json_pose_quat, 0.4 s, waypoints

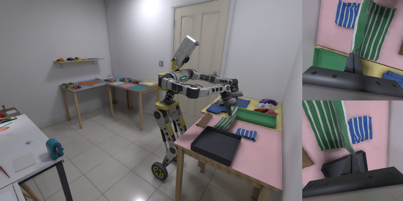R 547 -21 928, 34 0 -94, 94 2 34, 2. L 542 225 927, 34 -22 -92, -94 -2 -34, 2. Base. Camera 762 -1213 1429, -61 71 -34, 76 65 -2
{"right": {"position": [0.547, -0.021, 0.928], "rotation": [0.123, 0.690, 0.703, 0.123], "gripper": 0.002}, "left": {"position": [0.542, 0.225, 0.927], "rotation": [0.043, -0.684, 0.700, -0.201], "gripper": 0.002}, "base": [0.000, 0.000, 0.000]}

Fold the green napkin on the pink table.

{"right": {"position": [0.579, -0.020, 0.903], "rotation": [0.123, 0.688, 0.704, 0.123], "gripper": 0.000}, "left": {"position": [0.574, 0.226, 0.902], "rotation": [0.031, -0.681, 0.700, -0.212], "gripper": 0.000}}
